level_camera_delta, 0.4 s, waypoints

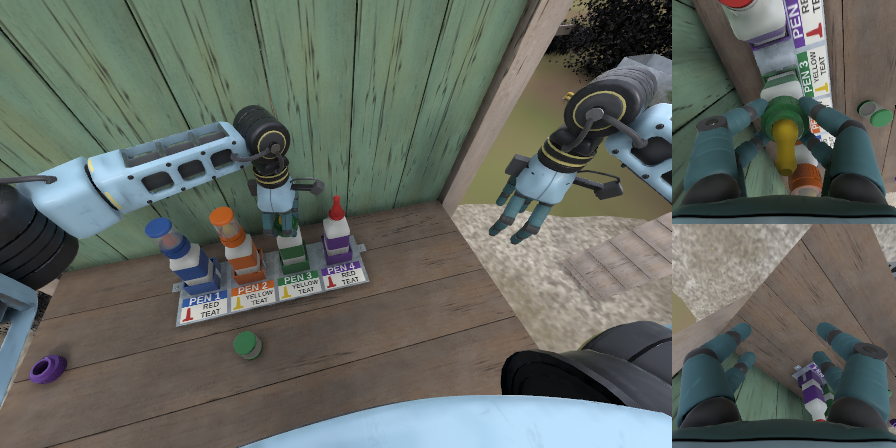R 328 374 304, -1 100 0, -49 0 -87, 67, tips 19 -42 131, 19 42 131, -19 42 131, -19 -42 131. L -113 442 344, 0 100 0, -5 0 -100, 29, tips 22 21 130, 19 -24 131, -19 -20 130, -19 23 131. Base. Camera 613, 0 79 61, 100 0 0

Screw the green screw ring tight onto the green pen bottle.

R500500500500500500501t500499500i500500500m500500500r500500500 L500499500500508500486t501500500i500499500m500501500r500501500 B499500500
